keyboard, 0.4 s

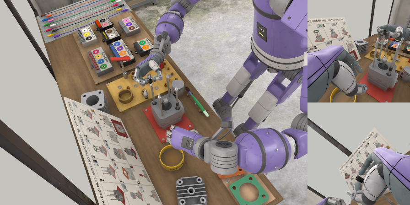R -85 672 582, 28 4 -96, -96 -6 -28, 10, tips 17 29 106, 18 64 107, 7 43 75, -10 40 66. L 18 738 417, 2 78 62, 97 14 -21, 28, tips 15 -25 125, 21 -69 125, 4 -68 125, -13 -69 122. Base. Camera 891, -9 80 59, 99 11 0

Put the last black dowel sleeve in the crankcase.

R> d1 r2 s2
